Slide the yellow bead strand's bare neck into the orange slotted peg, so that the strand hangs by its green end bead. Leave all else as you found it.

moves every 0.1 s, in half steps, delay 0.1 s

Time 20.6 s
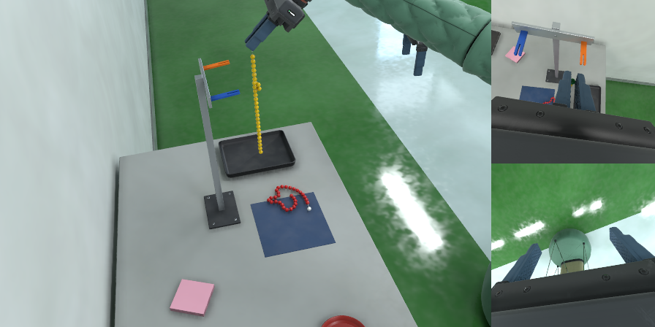C539 R599670547500600500500500600110e650632660 L491616485429570492490500599008e620606404

hold
hold
hold
hold
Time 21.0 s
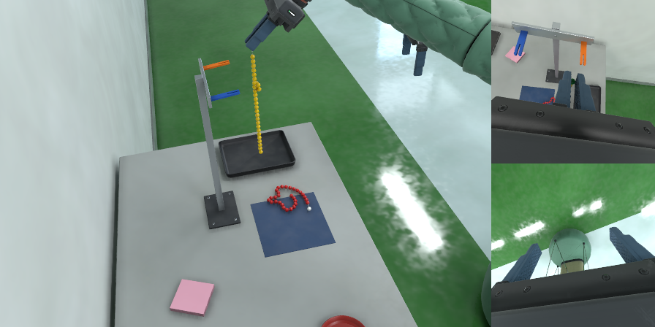C539 R599670547500600500500500600110e650632660 L491616485429570492490500599008e620606404

hold
hold
hold
hold
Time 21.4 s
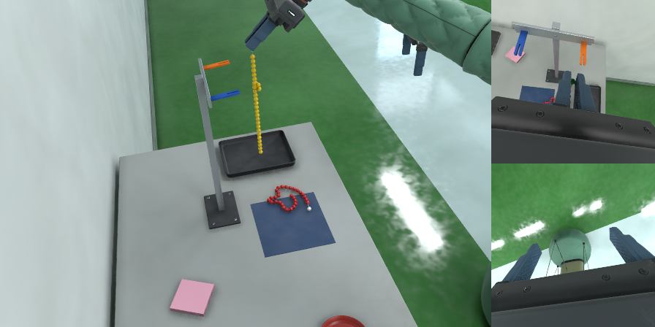C539 R599670547500600500500500600110e650632660 L491616485429570492490500599008e620606404

hold
hold
hold
hold
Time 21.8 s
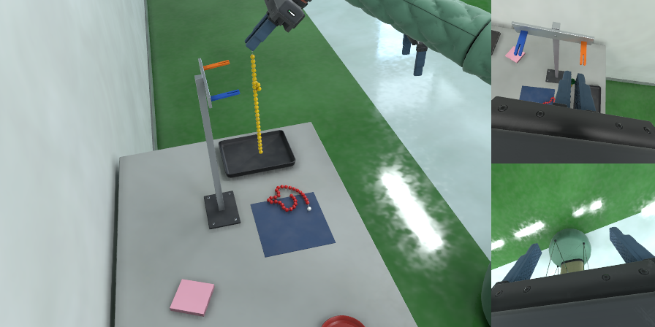C539 R599670547500600500500500600110e650632660 L491616485429570492490500599008e620606404

hold
hold
hold
hold
